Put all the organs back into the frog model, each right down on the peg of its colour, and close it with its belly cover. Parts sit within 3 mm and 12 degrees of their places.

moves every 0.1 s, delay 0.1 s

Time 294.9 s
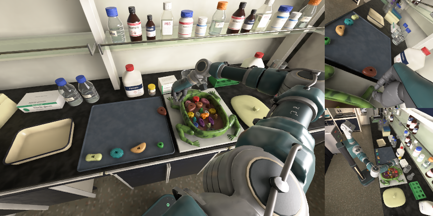C550 R519625371500600501400500504000t515538624i517553626m506543574r490541566l479539560e592556310 E462549

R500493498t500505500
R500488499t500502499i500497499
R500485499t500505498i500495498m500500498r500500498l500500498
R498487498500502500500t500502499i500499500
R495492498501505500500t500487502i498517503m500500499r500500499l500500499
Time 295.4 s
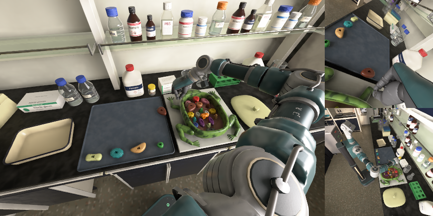C550 R519620371500600501400500505000t515538625i517549625m506543573r490541565l479539558e593556309 E462549

R491497497502509499500t500468501i497537503m500500501r500500501l500500501
R486499496503515498500t500461500i498539501m500500502
R482500495504520498500t500471498i500528499
R478500495504523497500i500520497
R475499495504526496500i500513497
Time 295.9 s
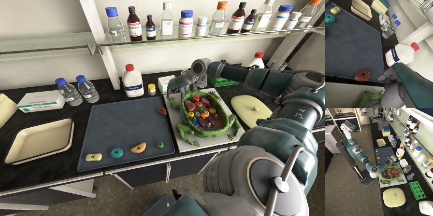C550 R511620370506600506406503535051t515499625i515587628m506543574r490541566l479539559e593556309 E462549

R473499495504527496500i500509497
R474500495504527496500i500506498
R477503497504525496500i500505498
R480507498503522496500i500505498
R485520498502516497500i500504498
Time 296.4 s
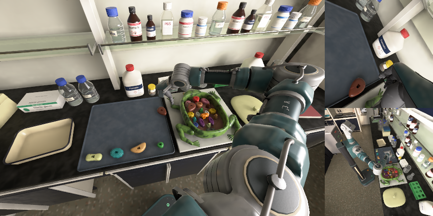C550 R499621368517598508433506574055t515497624i515592627m506543574r490541566l479539559e584554319 E462549

R490531498501511498500i500504498e480501518
R496527498i500504498e486501511
R499514498501502500500i500505498
R500505498i500505498
R500501498500500500500i500505498
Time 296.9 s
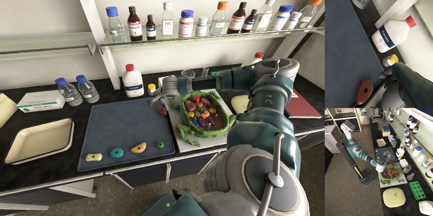C550 R496632368520598508441506580055t515497624i515592627m506543574r490541566l479539559e578555324 E462549

Ri500504498
Ri500504498
Ri500504498
Ri500504498
Ri500504498
Ri500504498
Ri500504498
Ri500505498
Ri500505498
Ri500505498
Ri500504498
Ri500504498
Ri500504498
Ri500504498
R499502499i500504498
R499505499500500499500i500504498
R499509498499499499500i500504498
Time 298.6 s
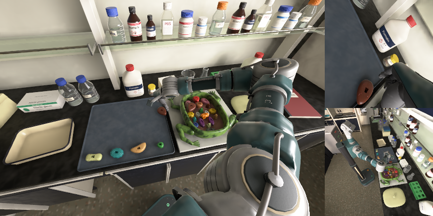C550 R496633368520598507441506580055t515497624i515592627m506543574r490541566l479539559e577555325 E462549

R500512498i500505498
R501516498500500499500i500505498
R501519498i500505498
R500518497i500504498
R500514498t500502500i500508498
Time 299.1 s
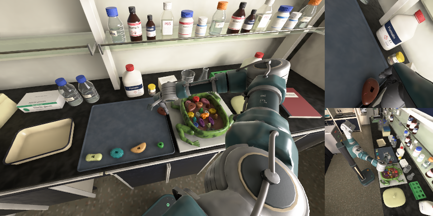C550 R496641368521597507440508580055t515497624i515592627m506543574r490541566l479539559e574557326 E462549

R500508498t501504500i500505498
R500504498t500504500i500504498
Ri500502499
Ri500504498
Rt500502500i500504498
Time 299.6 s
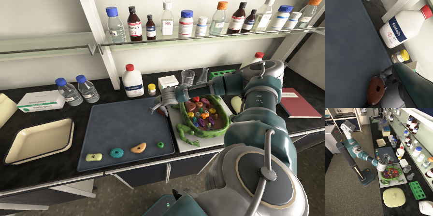C550 R497645367521598507440508580051t515502624i515593627m506543574r490541566l479539559e574558326 E462549

R500499499t500504500i500509498
Rt500504500
Rt500504500
Rt500504500
Rt500504500
Rt500504500
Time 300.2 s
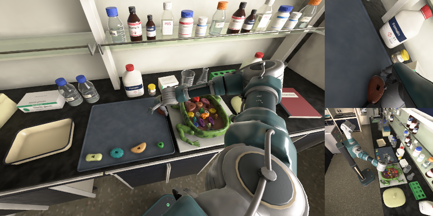C550 R497645367521597507440508580049t515508624i515601625m506543574r490541566l479539559e574558326 E462549

Rt500504500
hold
Rt500503500
Rt500503500
Rt500503500
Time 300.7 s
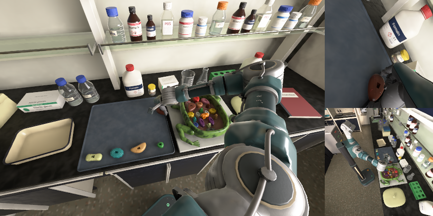C550 R497645367521597507440508580045t515512625i515601625m506543574r490541566l479539559e574558326 E462549

hold
Rt500502500
Rt500502500
hold
hold
Rt500502500
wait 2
Rt500498500i500499501
Rt500503500i500494502m500500498r500500499l500500499
Ri500493502m500500497r500500497l500500497
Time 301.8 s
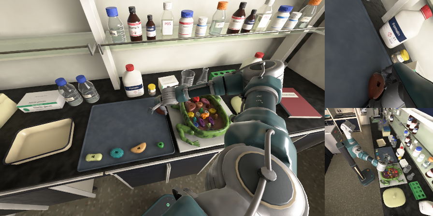C550 R497645367521597507440508580042t515515625i515600625m506543574r490541566l479539559e574558326 E462549

Rt500505499m500500497
Rm500500497r500500497
Rm500500497r500500497l501501498
Rm500500497l501501498
Rt500504500i500497501
